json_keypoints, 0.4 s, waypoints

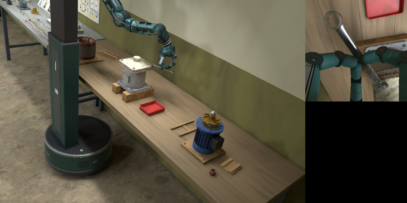R 300 -516 227, -4 -1 -100, -77 64 2, 7, tips 0 -7 137, 18 11 137, -6 4 137. Base. Camera -893 -1738 986, 59 63 -51, 78 -62 13
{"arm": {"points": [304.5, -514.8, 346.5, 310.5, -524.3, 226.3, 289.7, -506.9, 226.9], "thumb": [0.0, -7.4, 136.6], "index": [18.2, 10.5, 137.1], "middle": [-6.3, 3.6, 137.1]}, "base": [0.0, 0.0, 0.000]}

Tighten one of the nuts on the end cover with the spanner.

{"arm": {"points": [284.4, -523.2, 347.1, 286.3, -531.0, 226.9, 274.3, -515.0, 227.4], "thumb": [0.0, -4.3, 134.5], "index": [12.1, 7.4, 133.6], "middle": [-1.3, 0.6, 133.0]}, "base": [-0.1, 0.0, 0.000]}
